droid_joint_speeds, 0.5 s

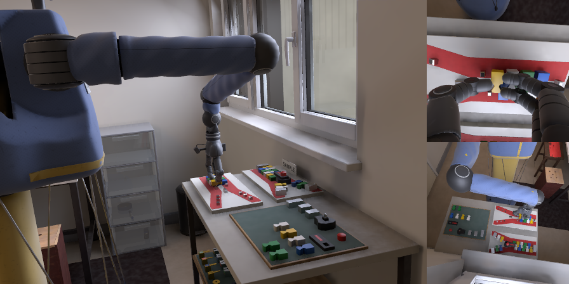R joints 90 10 -111 104 -71 -5 102, 631 81 47, 0 0 -100, 16 99 0, 16, tips 0 -22 159, 15 17 160, -15 16 160. Torso joints 741. Camera 59 -1309 537, 37 90 -21, 92 -39 -7

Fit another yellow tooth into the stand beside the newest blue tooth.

[-0.02, 0.00, -0.01, -0.01, 0.01, -0.02, -0.01, 0.99, 0.000, 0.000, 0.000, 0.000, 0.000, 0.000, 0.000, 0.000, 0.000, 0.000]
